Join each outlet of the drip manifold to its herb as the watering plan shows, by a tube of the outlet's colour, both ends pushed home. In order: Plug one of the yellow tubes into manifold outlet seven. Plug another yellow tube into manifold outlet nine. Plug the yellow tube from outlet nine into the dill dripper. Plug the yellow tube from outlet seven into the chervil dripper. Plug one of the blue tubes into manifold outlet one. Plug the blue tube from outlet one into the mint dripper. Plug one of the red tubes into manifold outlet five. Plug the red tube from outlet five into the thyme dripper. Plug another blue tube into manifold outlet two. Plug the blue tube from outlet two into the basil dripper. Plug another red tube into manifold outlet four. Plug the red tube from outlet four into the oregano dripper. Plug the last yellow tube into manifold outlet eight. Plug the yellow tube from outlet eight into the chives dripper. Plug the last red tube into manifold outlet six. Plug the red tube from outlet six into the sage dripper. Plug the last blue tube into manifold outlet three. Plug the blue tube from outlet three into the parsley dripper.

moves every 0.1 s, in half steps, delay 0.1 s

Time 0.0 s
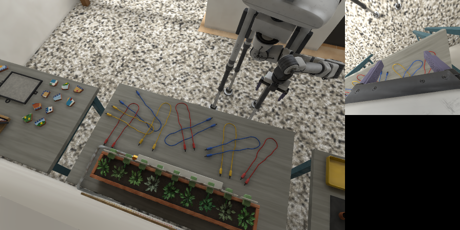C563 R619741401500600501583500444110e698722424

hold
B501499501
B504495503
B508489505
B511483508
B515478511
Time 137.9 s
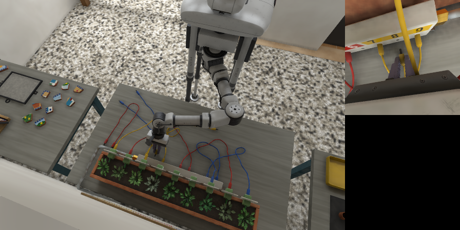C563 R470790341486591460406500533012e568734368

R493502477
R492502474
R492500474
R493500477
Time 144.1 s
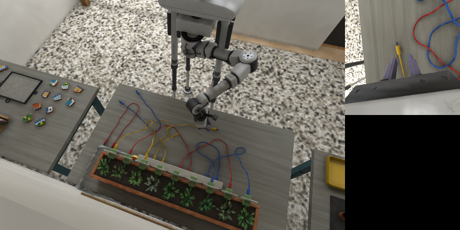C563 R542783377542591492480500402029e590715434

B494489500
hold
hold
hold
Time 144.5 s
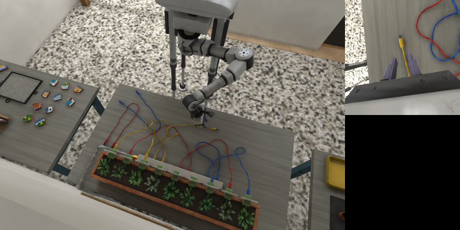C563 R541783378541591492480500402029e588715437

hold
hold
hold
R503502500
R512504497
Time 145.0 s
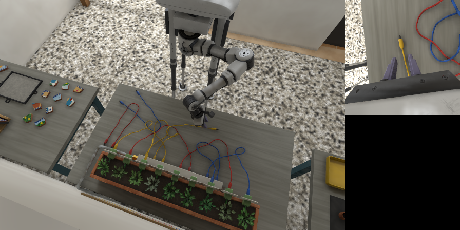C563 R541783378541591492480500402029e588715437

R525510494
R543520490
R553528488500502500500
R543534490
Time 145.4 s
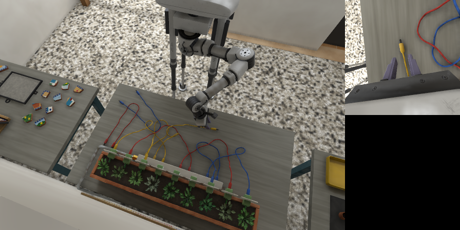C563 R548786377541591492480500402029e592717440

R526536495
R512528497
R504518498
R500508500
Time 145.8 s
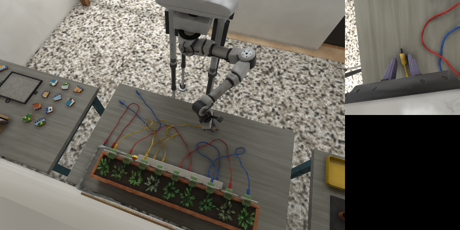C563 R553793375541591491479500402029e593720441

hold
R500500500
R500500500500500500470
hold
hold
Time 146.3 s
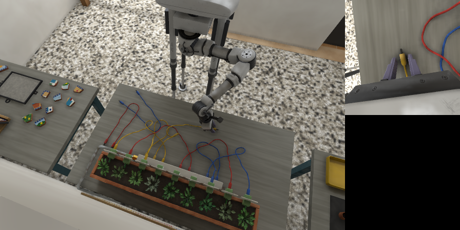C563 R553794375541591491479500402029e593720441

hold
hold
hold
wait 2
R498482496500502500500
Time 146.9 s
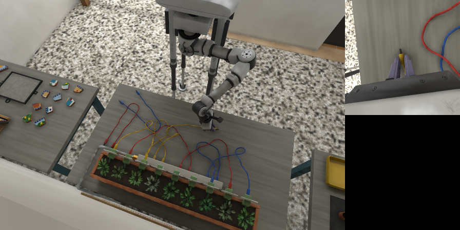C563 R553793375541591491479500402012e593720441

R496458492502506501500
R493428489503510502500
R492404484503512502500
R489392479504516505500
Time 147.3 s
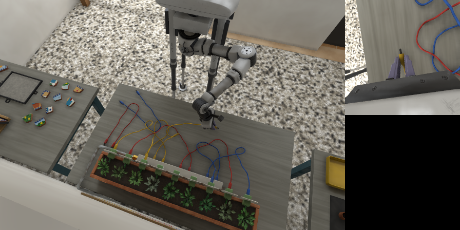C563 R551776372539592490471501404012e592713443

R485394473505524506500
R476412453507542508500
R464434432508562509500
R457464418507572511500
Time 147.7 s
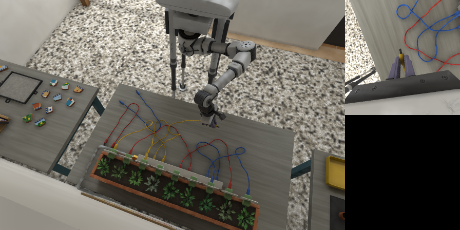C563 R545759361527595483439503421012e588708441

R454486416504578511500
R456494417499580507500
R457496416496580505500
R456498413492580504500
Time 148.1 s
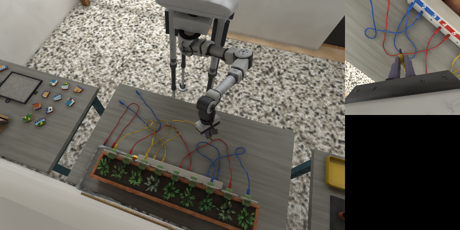C563 R537757345510596474408499462012e584714432

R455500412489578501500
R456508413486570499500
R458518414486562499500
R464526419486550499500
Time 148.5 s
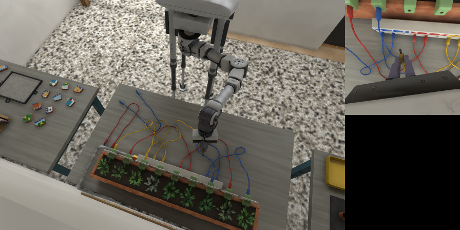C563 R527758326493593464401498514012e577721423

R473530431488536499500
R481524452491522498500
R488516470494512498500
R495510486
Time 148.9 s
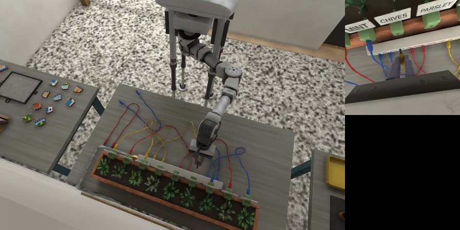C563 R523763315486591460406500533012e571726417

hold
hold
hold
hold
R498500493
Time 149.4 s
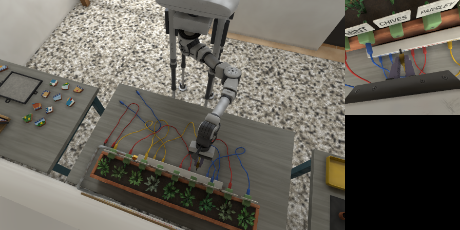C563 R522763314486591460406500533012e571726417

R493500487
R490500477500502500500
R488500470500504500500
R489500471
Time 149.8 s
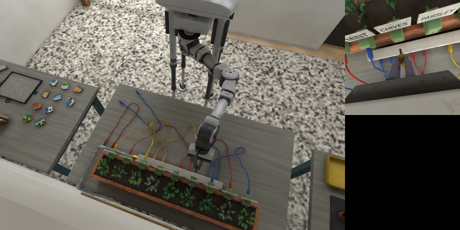C563 R521763310485591461406500535012e566727414

R490500477
R493498479
R493500479
R492500481
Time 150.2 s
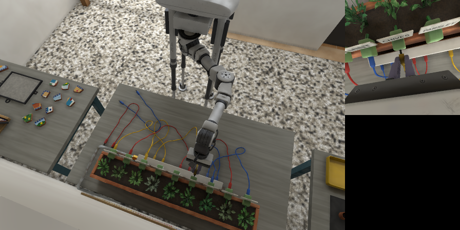C563 R519763305485591461406500535012e560727411

R492500481
R494502482
R495502484
hold
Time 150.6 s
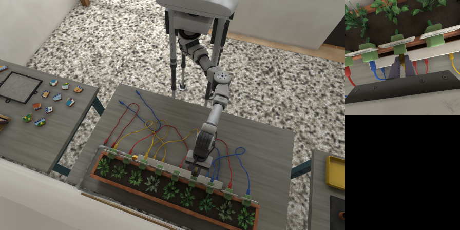C563 R518763303486591462406500535012e556726409

hold
R498502496
R500502503
hold
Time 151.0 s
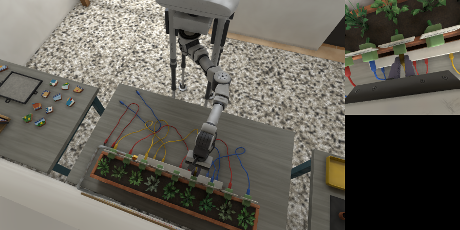C563 R518763303486591460406500535012e558726410

hold
hold
R500500503500500500515
R500500503500500500513
hold
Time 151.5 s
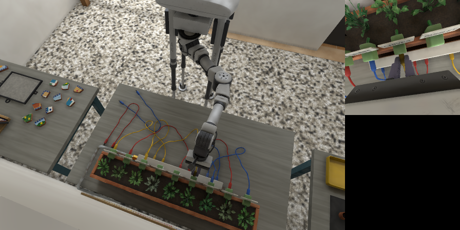C563 R518763303486590460406500535013e559727410

hold
hold
hold
R502492507
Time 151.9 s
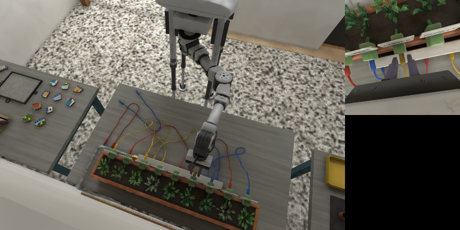C563 R518763304486591460406500535025e559727410

R507476521
R506454541500502500504
R500434566
R478432587
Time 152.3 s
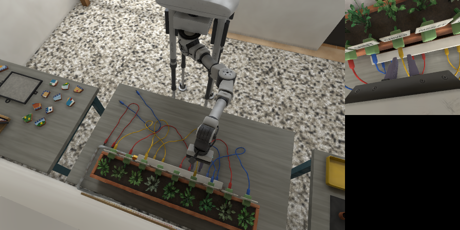C563 R519754312485591460406501535027e566722415

R448442596502502501500
R423458595502504501500
R409470591
R398486585502504501500
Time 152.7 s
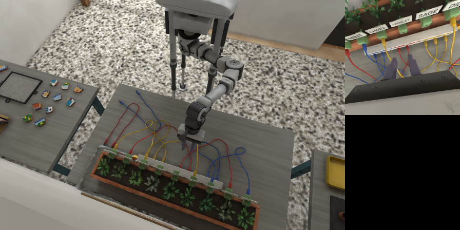C563 R505744333485590460407500537029e572714421

R387500577
R380514566502504501500
R379522561500506500500
R380526556
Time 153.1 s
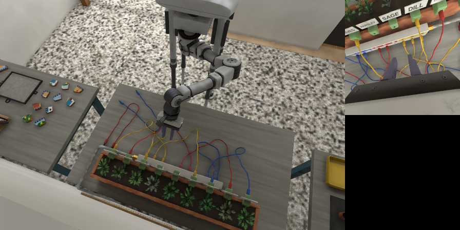C563 R480746348484591461408501540029e565711418

R380528553502504501500
R378530552502506501500
R378530552
R379532551500504500500
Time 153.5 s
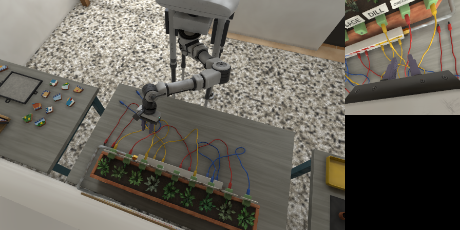C563 R454753359482591462409500542029e549710411

R382538545499504502500
R385546534499504502500
R386552525500504500500e404530476
R390558518500504500500
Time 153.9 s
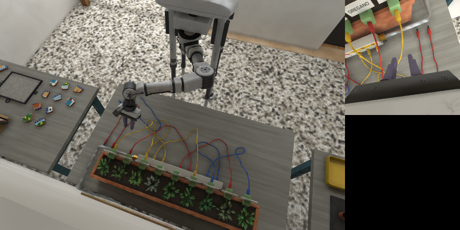C563 R429762367481591462411500545029e529713405

R394564509
R399566503499504502500
R406568497
R421560494
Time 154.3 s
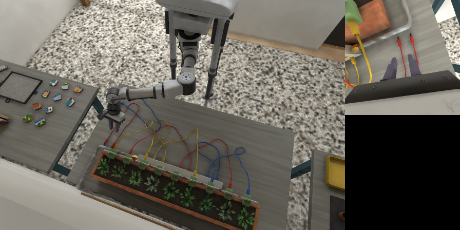C563 R404778368481591463412500547029e508721404

R444544494
R470524497
R488508499
hold
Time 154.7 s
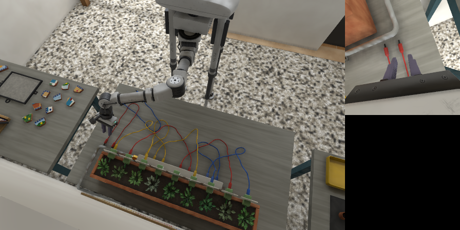C563 R398783368480591463412500547029e499725404

R501500498500502500500
hold
hold
R496506492500498500500
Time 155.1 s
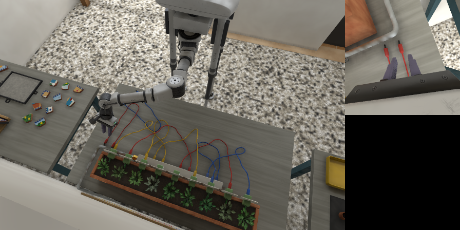C563 R398783367480591463412500548029e500726404

R494512482500496500500
R488524473500492500500
R486532466500492500500
R488536473500494500500
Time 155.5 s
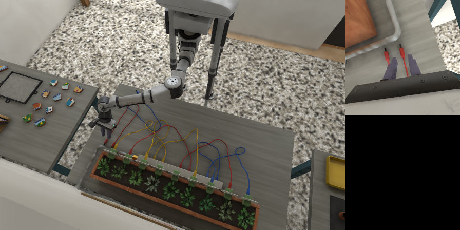C563 R396789361482591462410500543029e495729405

R494534485
R496524495
R498514499
R500506500
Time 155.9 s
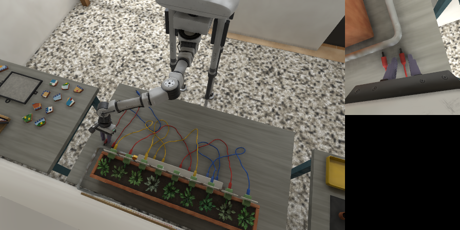C563 R395793360482591462409500542029e493732405

hold
hold
R500500500500500500470
hold
hold
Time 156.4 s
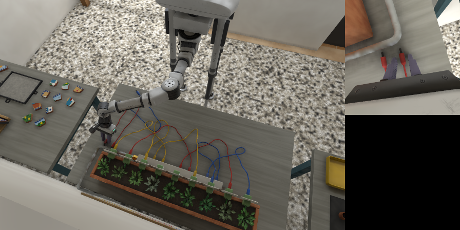C563 R395794360482591462409500542028e493732405

hold
hold
hold
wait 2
R500480500
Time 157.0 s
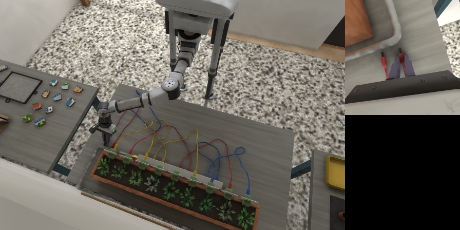C563 R395794360482591462409500542012e493732405

R500456500
R502432504499500502500
R505418506498502503500
R508398516495508506500
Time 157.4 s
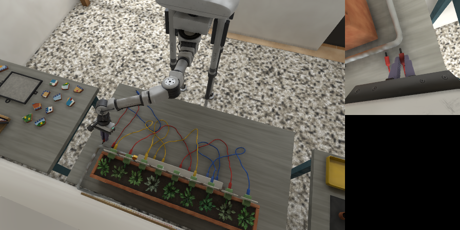C563 R395783361481590461410500543012e495726406

R513382525491512511500
R517368534489514514500
R519362538488516516500
R519362540486516517500e563450506
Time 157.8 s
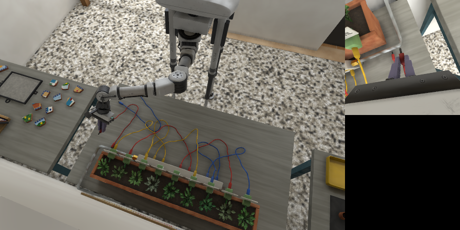C563 R399753368468584456415495552012e507712406

R521362542486516517500e556472503
R521360542485516516500e546480503
R519360540483516515500e539488502
R521360542482514516500e530488503
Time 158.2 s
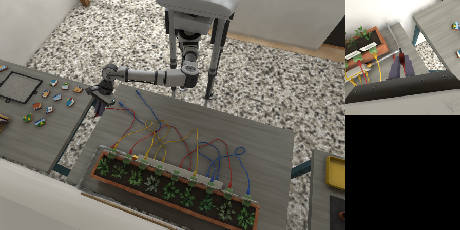C563 R404722377452574452423492563012e518707407

R522360540482514516500e520492503
R522358540482514516500e515482507
R522358540481514515500e504486505
R521358542481512515500e498480509
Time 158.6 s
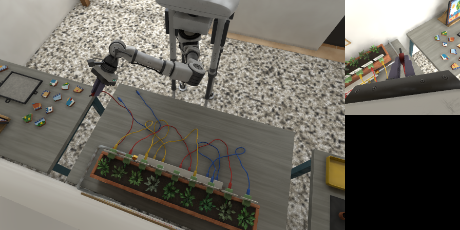C563 R408695384440562448430492571012e521704408

R519362540481512515500e490480510
R519366538481510515500e486478512
R517378534482508514500e479480511
R513396523484506511500e470482509
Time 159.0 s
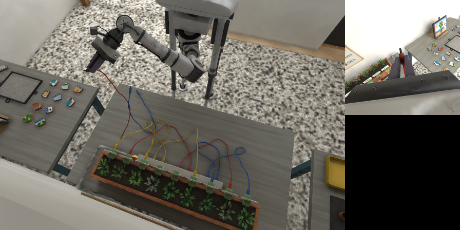C563 R412666393430547446437495578012e518699411

R507418513489504507500e473482512
R502434504494504505500e473484512
R499440502494502505500e469486511
R497442500494502505500e472484513
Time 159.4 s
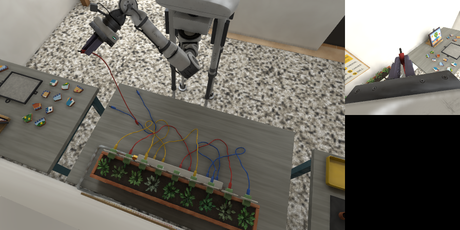C563 R414648396426539446440498580012e511695413

R498442499493502502500e469482517
R497436498495502504500e463476522
R491432495e452470529
R486432492e449464539
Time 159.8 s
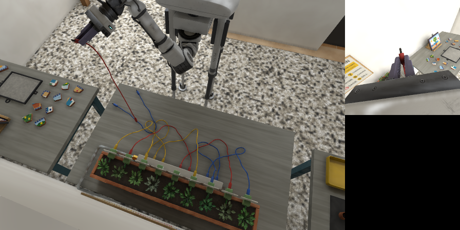C563 R413633395424535446442499581012e503690418

R485438491497500500500e451464543
R483456489e457476535
R481478488e464490523
R480504487e472510503
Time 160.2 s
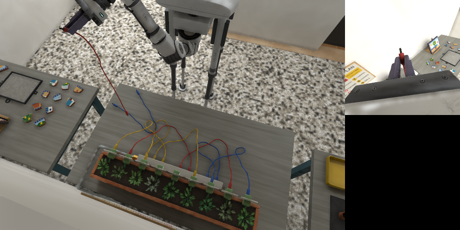C563 R410623393424535446442500581012e493684426

R483528486500500500500e484528485
R489562484503500500500e499552459
R502590481504498498500e514574443
R528604477508498496500e536578437
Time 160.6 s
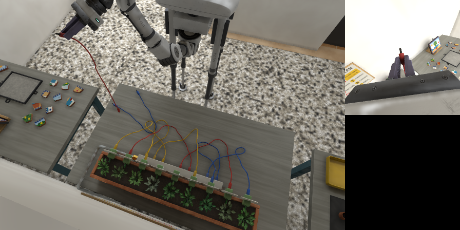C563 R407632390424535445441499581012e493695418

R555610472515496491500e554574443
R576608468519492489500
R588608465520490488500
R594606461520490488500e595554465
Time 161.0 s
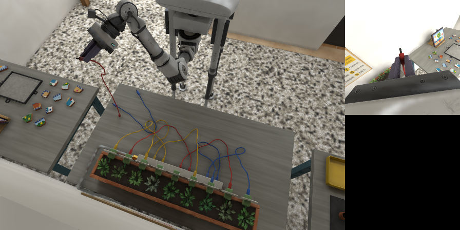C563 R419655384429544445437495578012e506711407

R596606461521490486500e631530478
R598606462519488485500e639522491
R598604462518488486500e624530500
R598606462520488488500e615534509
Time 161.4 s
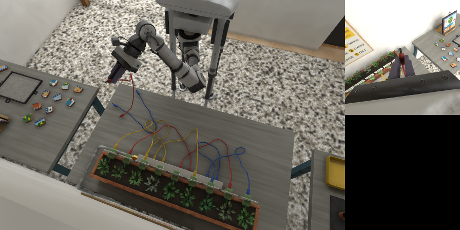C563 R440678376438558446430491571012e533719404

R598604462520488488500e601536513
R597604464518488486500
R592606463517486485500e587542522
R586610461517486485500e583540527
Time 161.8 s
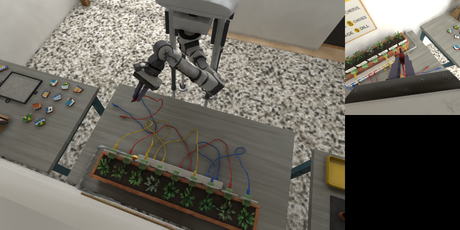C563 R461701368449570450423489563012e554728408

R582612463515484487500e566550523
R572618463514484485500e543562516
R563624458514484485500e536558515
R559626457514484485500e534556519
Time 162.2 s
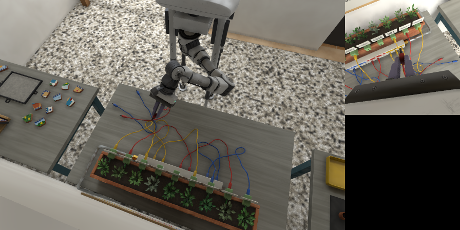C563 R477727359462580453415491553012e565740412

R560624458514484485500e525554517
R559624460511484486500
R556624460511482486500
R548616461510484487500
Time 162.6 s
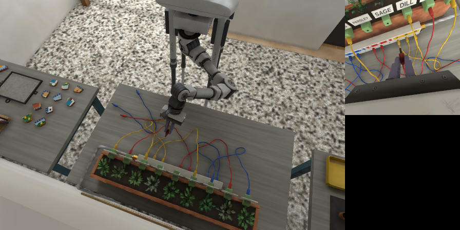C563 R492757349478588458408496539012e570752416

R538606461507488488500
R521592460503492492500
R504578460501496496500
R492568461
